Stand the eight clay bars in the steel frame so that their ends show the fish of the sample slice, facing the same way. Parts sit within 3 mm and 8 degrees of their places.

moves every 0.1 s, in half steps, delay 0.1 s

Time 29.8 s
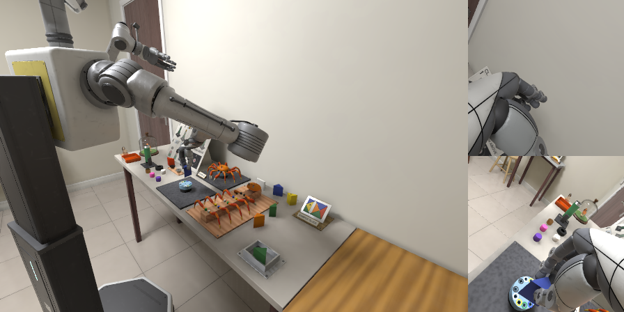C520 R442607495498600501428498569010t516537634i526563636m506564635r489546560e507550409 L416486557596529496505469405104t509510633i525388635m506387635r489387631e308511569

R562500424500520500500t498510496e507440403
R563500422500520500500t498510497e504430406
R563500422500520500500t497510497m501497499
R563500422500520500500t497510497
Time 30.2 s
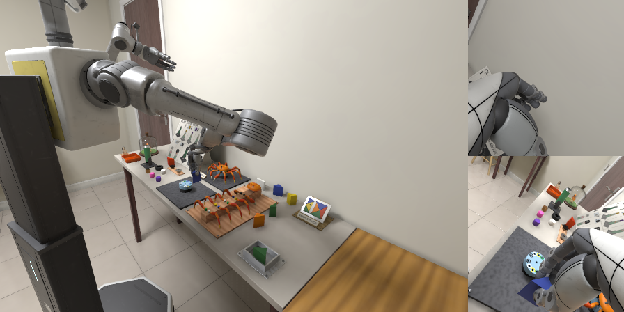C520 R456607479498600501439498579010t516537634i526563636m506564635r489546560e508537388 L416486557596529496505469405104t509510633i525388635m506387635r489387631e308511569

R562500424500520500500t497510497
R562500424500520500500t497510497
R562500424500520500500t497510497
R562500424500520500500t497510497
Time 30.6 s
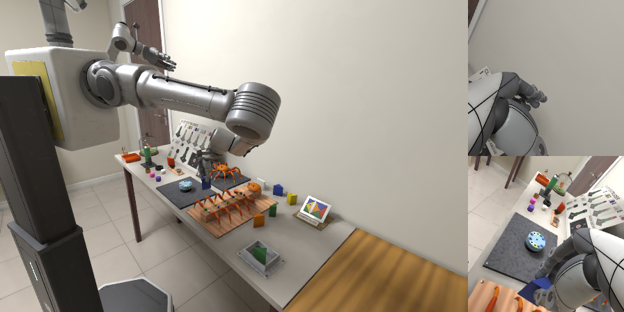C520 R471607461498600502452497588010t516537634i526563636m507564635r489546560e504517367 L417486557596529496505469405104t509510633i525388635m506387635r489387631e308511569

R562500424498520499500t497510497
R564500421498520499500t497510497
R561500421500520500500t497510497
R561502421500520500500t497510497e450490429 Le500502500
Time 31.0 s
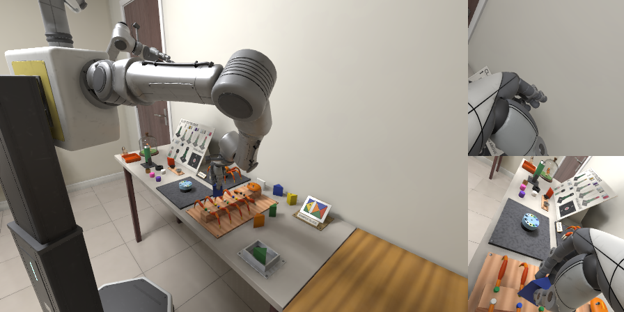C520 R484607446497600502465497594010t516537634i526563636m507564635r489546560e498506355 L417486557596529496505469405104t509510633i525388635m506387635r489387631e308511569

R561502421501520498500t497510497e445502428 Le500500500
R561500421501520498500t497510497e444504429
R561500421500520500500t497510497e445508438
R563504422500520500500t497510497e449514446
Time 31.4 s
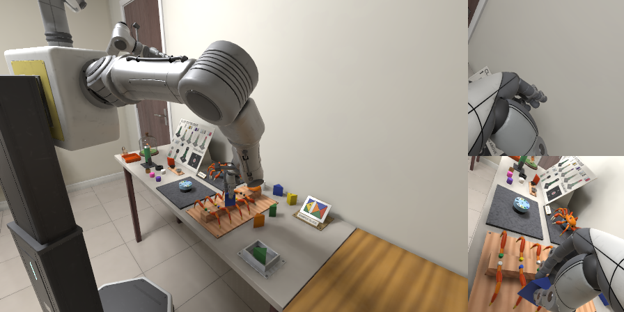C520 R496608432498600503477497597010t516537634i526563636m507564635r489546560e489506343 L417486557596529496505469405104t509510633i525388635m506387635r489387631e308511569

R562518424500520500500t497510497m500498499e456528456
R560530422500520500500t497510497
R560546422500520500500t496510497
R557556426498520499500t496510497
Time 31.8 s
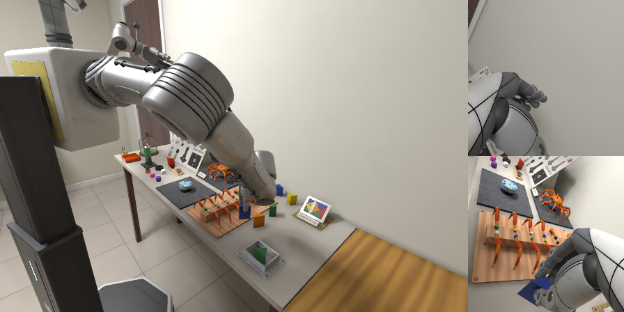C520 R509612416497600503491496600010t516537634i526563636m507564635r489546560e479511333 L417486557596529496505469405104t509510633i525388635m506387635r489387631e308511569

R552558436498518499500t496510497
R539552449498514499500t496510497
R524534468501508498500t496510497
R511518483501504498500t496510497
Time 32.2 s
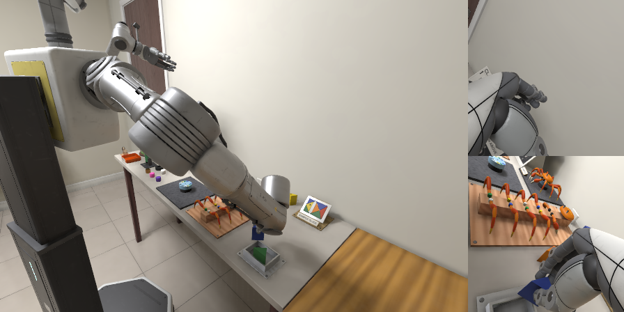C520 R520625403498600504503496600010t516537634i526563636m507564635r489546560e473524330 L417486557596529496505469405104t509510633i525388635m506387635r489387631e308511569

R502504494498502499500t496510497
Rt496510497
Rt496510497
Rt496510497
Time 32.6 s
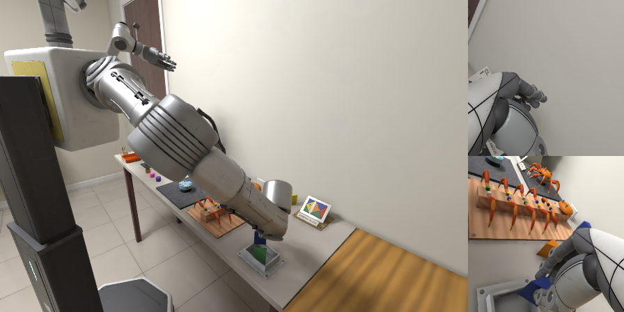C520 R520626403498600503504497600010t516537634i526563636m507564635r489546560e473525330 L417486557596529496505469405104t509510633i525388635m506387635r489387631e308511569

Rt496510497
Rt496510497
R494498501t496510497i499492497
Rt496510497
Rt496510497
R497496500t496510497i498493498
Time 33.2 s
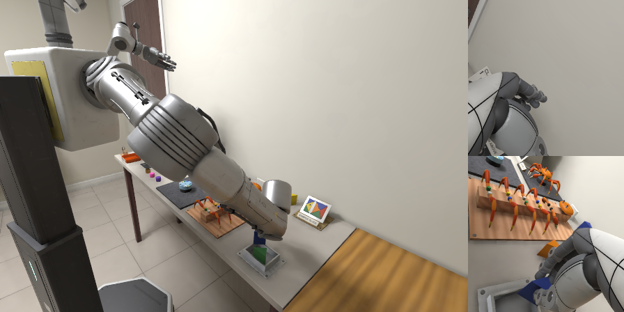C520 R520626403498600503504497600010t516537634i526563635m507564635r489546560e473525330 L417486557596529496505469405104t509510633i525388635m506387635r489387631e308511569

Rt496510497
Rt496510497
R497500500500502500500t496510497
R496502502500506500500t496510497
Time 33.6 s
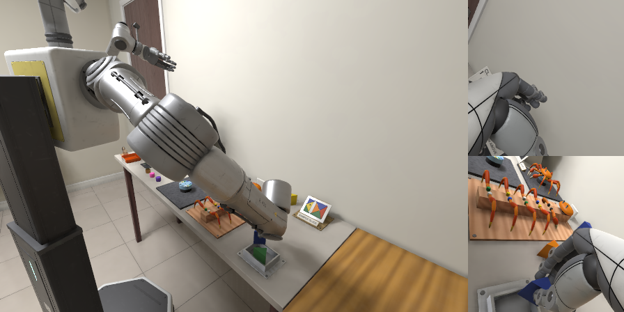C520 R520625403498600503504497600010t516537634i526563636m507564635r489546560e473525330 L417486557596529496505469405104t509510633i525388635m506387635r489387631e308511569

R495506503t496510497m500498500
R496512502498504499500t496510497
R499520502t496510497
R499524504500500500500t496510497
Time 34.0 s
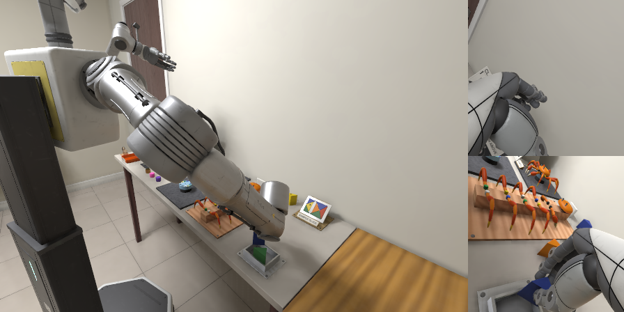C520 R520627403498600503507497600010t516537634i526563636m507564635r489546560e473526330 L417486557596529496505469405104t509510633i525388635m506387635r489387631e308511569

R496522505t495510497
R497516503t495510497
R497508500t495510497
Rt495510497
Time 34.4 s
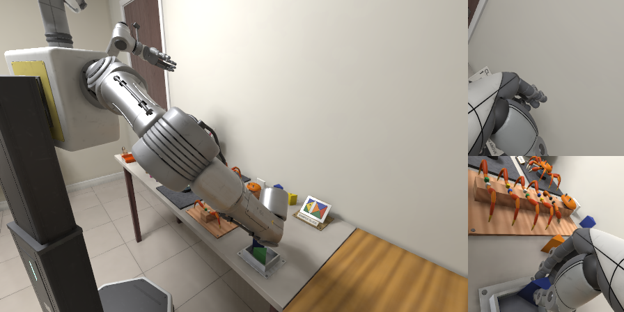C520 R520632404498600503507497600010t516537634i526563636m507564635r489546560e473530332 L417486557596529496505469405104t509510633i525388635m506387635r489387631e308511570

Rt495510497
Rt495510497
Rt495510497
Rt498505499i499497499m500499500
Rt500501500i500500501m500499500
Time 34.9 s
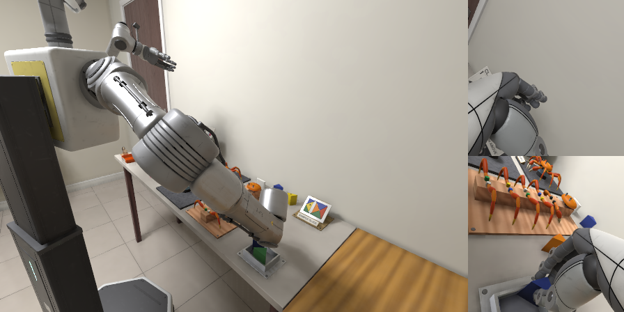C520 R520633404498600503507498600010t516537634i526563636m507564635r489546560e473530332 L417486557596529496505469405104t509510633i525388635m506387635r489387631e308511569

Rt500499500i500501500m500501500
hold
Rt500499500i500501499m500502500
Ri500501500m500502500
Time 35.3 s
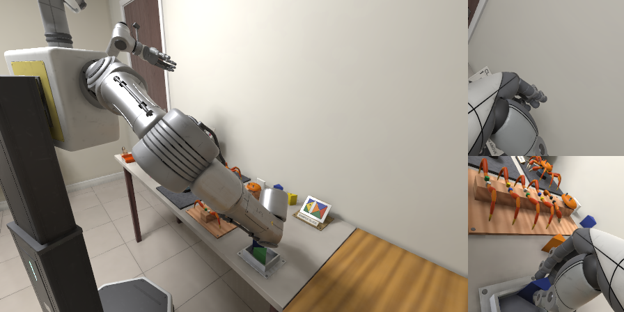C520 R520633404498600503507498600013t516535634i526564636m507565636r489546560e473530332 L417486557596529496505469405104t509510633i525388635m506387635r489387631e308511569

Rt499496500i500505500m500505500
Ri500504500m500504500
Rt500498500m500502500
Ri500502500r500498504
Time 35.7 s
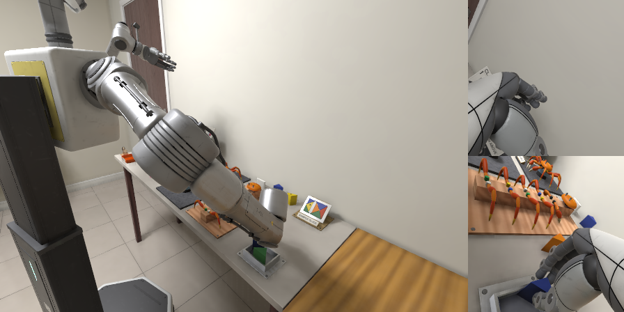C520 R520633404498600503507497600021t515532634i526568636m507569636r489546560e473530332 L417486557596529496505469405104t509510633i525388635m506387635r489387631e308511569

Rr500499506
Rr500499507
Rr500499506
Ri499500500r500499505
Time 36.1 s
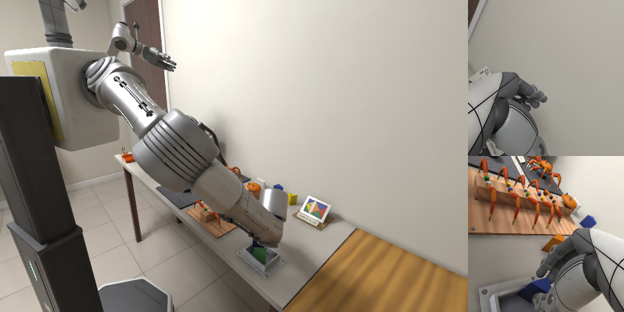C520 R520633404498600503507497600022t515532634i526570636m507570636r489545566e473530332 L417486557596529496505469405104t509510633i525388635m506387635r489387631e308511569

hold
R497492500
R497484500
R499470502500494500500t500499500i500501500m500501500
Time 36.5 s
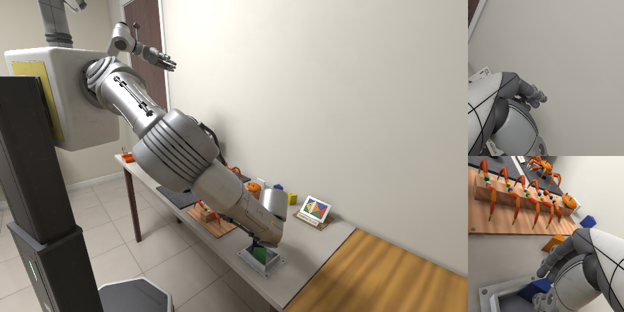C520 R520632404498600503507497600022t515532634i525570636m507570636r489544571e473530332 L417486557596529496505469405104t509510633i525388635m506387635r489387631e308511569

R501454506500484500500
R506454515500464500500
R510470526498438499500e549500542
R514486537498418499500e567520567
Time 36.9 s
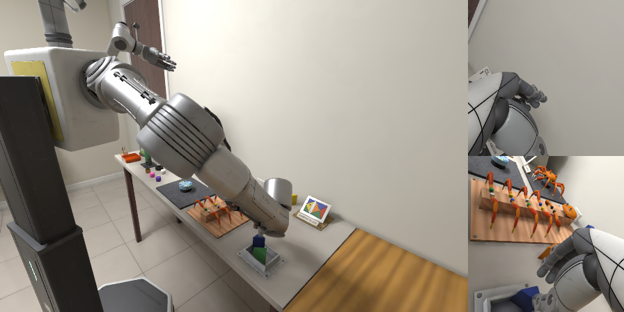C520 R520625406498600502494497600024t515531634i525571636m507570636r489544571e476524333 L416486557596529496505469405104t509510633i525388635m506387635r489387631e308511569

R517494542500406500500e577528586
R519496544500402500500
R519496544500400500500
R518494545498398499500
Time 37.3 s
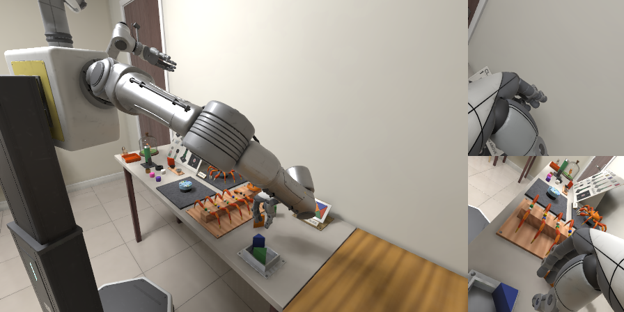C520 R524624414498600501437498577024t515531634i525571636m507571636r489544571e490529348 L417486557596529496505469405104t509510633i525388635m506387635r489387631e308511569

R516496544498400499500
R516496544498400499500
R516496544498398499500
R516498547498398499500
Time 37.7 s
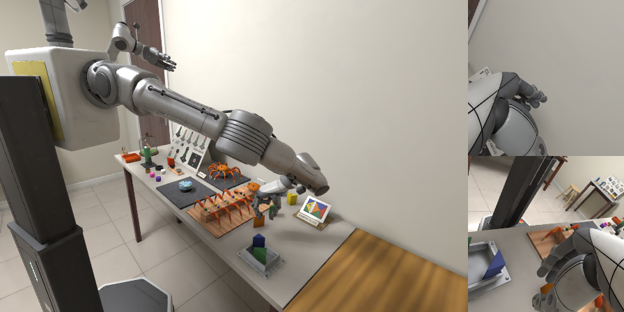C520 R528623424499600500400499508024t515531634i525571636m507571636r489544571e504536374 L417486557596529496505469405104t509510633i525388635m506387635r489387631e308511569

R516498547498398499500
R516498547498398499500
R518496545500398497500
R515496545500400497500
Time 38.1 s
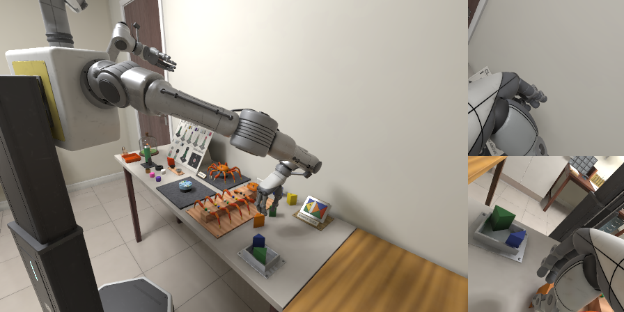C520 R532623432499600500415499448024t515531634i525571636m507571636r489544571e508537388 L417486557596529496505469405104t509510633i525388635m506387635r489387631e308511569

R515496545500400497500
R515498545498398499500
R516498547500398500500
R516498547501398498500
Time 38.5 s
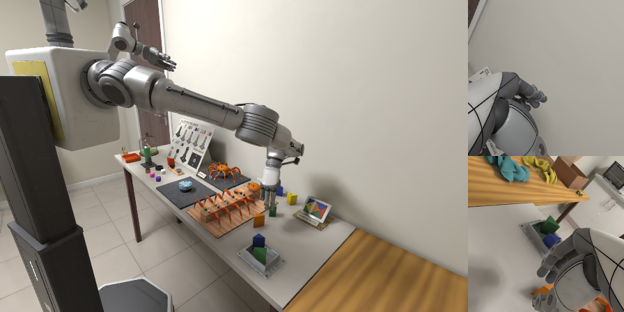C520 R536623441500600500469500405024t515531634i525571636m507571636r489544571e511534398 L417486557596529496505469405104t509510633i525388635m506387635r489387631e308511569

R516496544501398498500
R514500540500406497500
R512508536500416497500
R509516528500438500500
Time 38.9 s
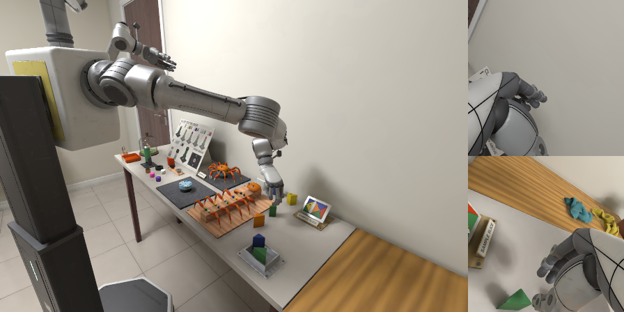C520 R540624450500600500545500411024t515531634i525571636m507571636r489544571e513529402 L416486557596529496505469405104t509510633i525388635m506387635r489387631e308511569

R503518518500462500500
R500514510501482498500
hold
hold
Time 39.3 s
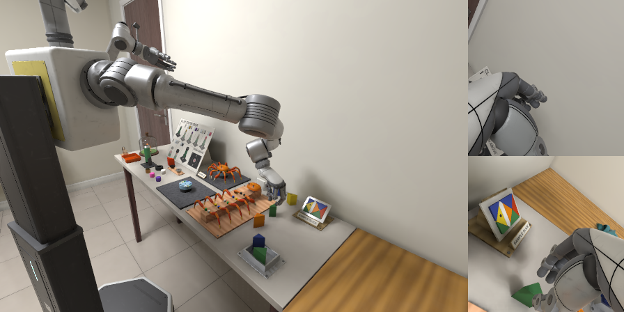C520 R541627454500600500565500424024t515531634i525571636m507571636r489544571e513529402 L417486557596529496505469405104t509510633i525388635m506387635r489387631e308511569

hold
R497506497500500500500e497512503
R498516496500498500500e496518505
R498522496e495522506
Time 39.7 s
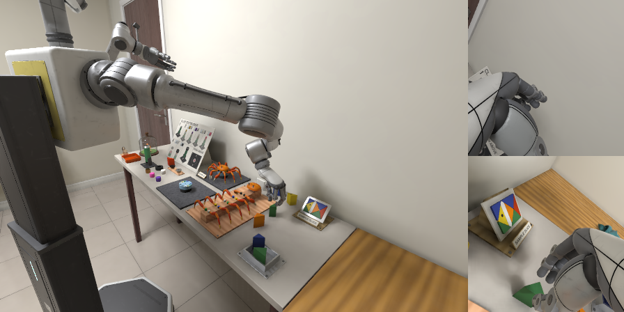C520 R541628454500600500566500425024t515531634i525571636m507571636r489544571e513531402 L416486557596529496505469405104t509510633i525388635m506387635r489387631e308511569

R498522499t500502500i500497500m500497500
R498520499t501506500i500494500m500494500
R497512500i500494500
R498504499t501505500i500494500m500494500
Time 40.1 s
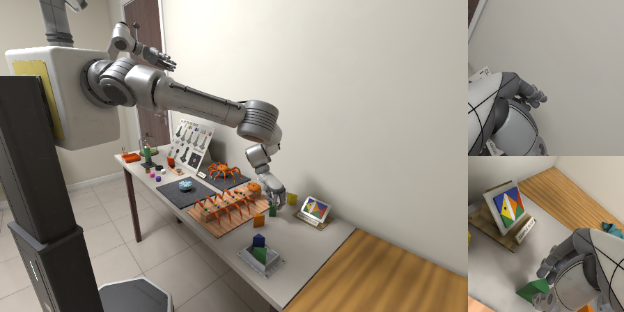C520 R542633453500600500566500425016t516534634i525567636m507566636r489544571e512534403 L417486557596529496505469405104t509510633i525388635m506387635r489387631e308511569

Rt500501499i500498499m500498499
Rt500505498i500497498m499497498
Rt501510497i499496498m499496498r500500497
R496496499t501512497
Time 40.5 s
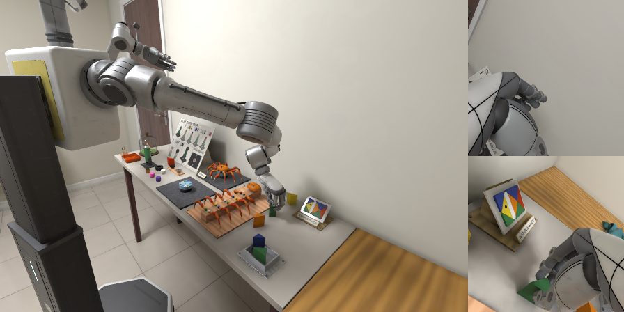C520 R542634453500600500566500425013t516535634i526564635m507564635r489544571e512534403 L416486557596529496505469405104t509510633i525388635m506387635r489387631e308511569

R494490495500504500500t501511497i499495499m500496498r500500497
R492478488500514500500t500510497m500495498r500500497
R483454471500536500500t500509497i499493498r500500497
R473434450500558500500t500509497r500500497
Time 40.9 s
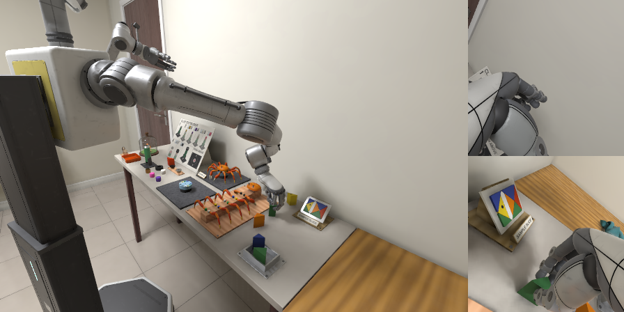C520 R541631452500600500561500421010t516537634i526564635m507564635r489544566e512532401 L417486557596529496505469405104t509510633i525388635m506387635r489387631e308511569

R462426433500578500500t500509497i499494498r500501497
R458430422499592502500t500510497m500496498r500501497
R454452417499598502500t500510497r500501497
R454474414499600502500t500510497r500501498
